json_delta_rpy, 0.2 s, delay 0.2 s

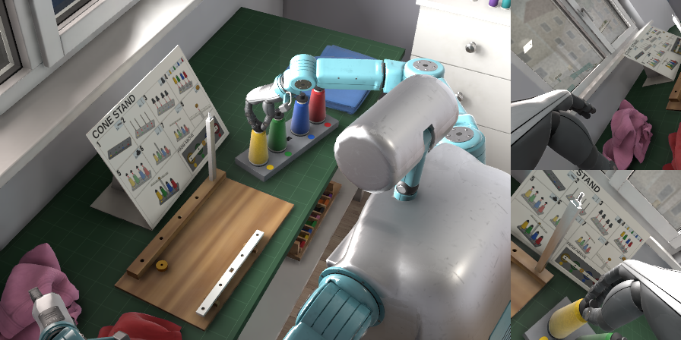R 634 -319 885, 2 3 -100, 100 9 2, 8, tips 15 35 124, 23 57 125, 6 60 125. L 514 460 997, 34 -14 -93, -88 31 -37, 96, tips 15 12 123, 21 -106 124, 4 -106 125. Base. Camera -173 812 2034, 43 -59 -69, -81 -59 0

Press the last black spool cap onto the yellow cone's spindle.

{"right": {"position": {"x": -1.1, "y": 0.0, "z": -3.0}, "grip": 0.00}}
